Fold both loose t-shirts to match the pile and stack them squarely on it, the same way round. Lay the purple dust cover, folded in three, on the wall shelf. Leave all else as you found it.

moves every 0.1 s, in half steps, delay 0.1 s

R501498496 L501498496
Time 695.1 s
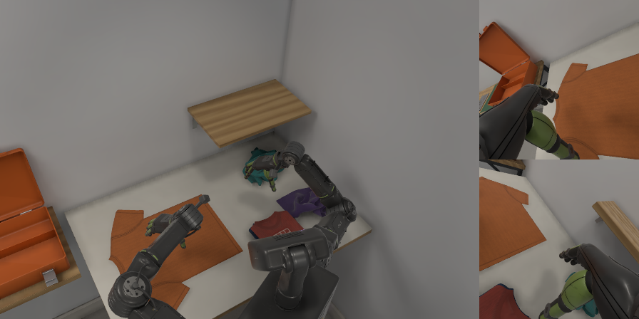C545 R536808529500600500416500554096t515488623i521606624m504606625r487607622l472604602e608812496 L457811465500600500584500446096t515512623i521394624m504394625r487393622l472396602e447754380

B501501495
R500496498 B504502484
B508505468
B511507453
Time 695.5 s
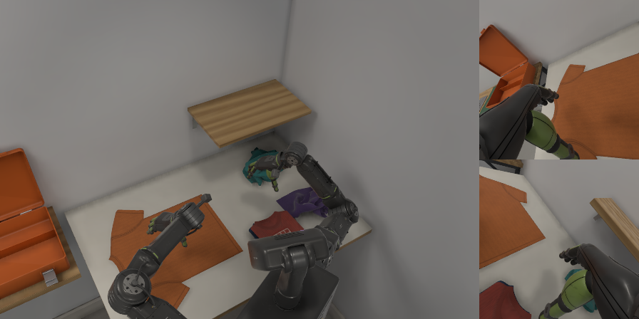C545 R540808529500600500418500557096t515488623i521606624m504606625r487607622l472604602e609811495 L459811467500600500583500444096t515512623i521394624m504394625r487393622l472396602e446754382

B514508442
L499498498 B516509434
B517510430
B517509431
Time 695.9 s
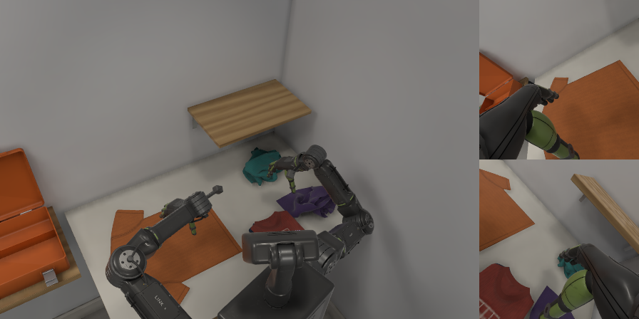C545 R562808528500600500431500573096t515488623i521606624m504606625r487607622l472604602e624811480 L470811485500600500569500428096t515512623i521394624m504394625r487393622l472396602e440754405

B516508436
B513508444
B510507455
B507504470
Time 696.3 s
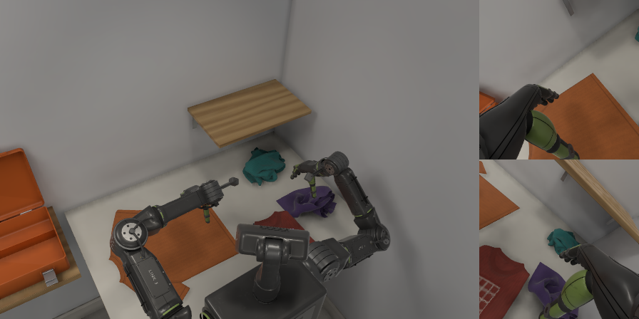C545 R580808525500600500445500583096t515488623i521606624m504606625r487607622l472604602e633812466 L482811498500600499556499417096t515512623i521394624m504394625r487393622l472396602e439754424

B504502486
hold
hold
hold
